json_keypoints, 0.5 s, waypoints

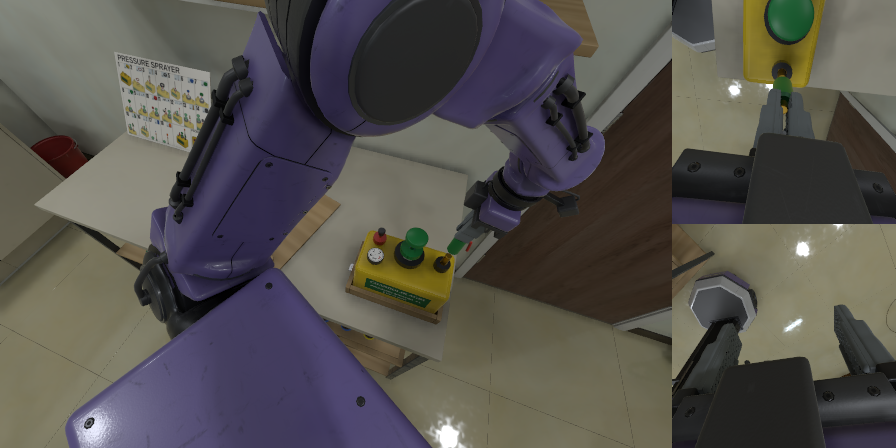R 416 -569 465, 0 0 -100, 0 -100 0, 94. L 470 96 304, -6 13 -99, 91 40 0, 8. Base. Head 48 56. Camera 98 53 748, 37 42 -83, 74 -67 0
{"right": {"points": [416.2, -568.7, 584.9, 416.2, -511.8, 464.8, 416.3, -625.8, 464.9]}, "left": {"points": [476.8, 79.4, 422.2, 483.0, 101.3, 303.5, 457.0, 89.8, 303.5]}, "base": [0.0, 0.0, 0.000], "head": [0.839, 0.977]}

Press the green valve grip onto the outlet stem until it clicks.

{"right": {"points": [416.2, -568.6, 584.9, 416.2, -511.6, 464.9, 416.3, -625.6, 464.9]}, "left": {"points": [476.5, 80.0, 417.2, 478.9, 100.1, 298.5, 460.5, 92.0, 298.5]}}
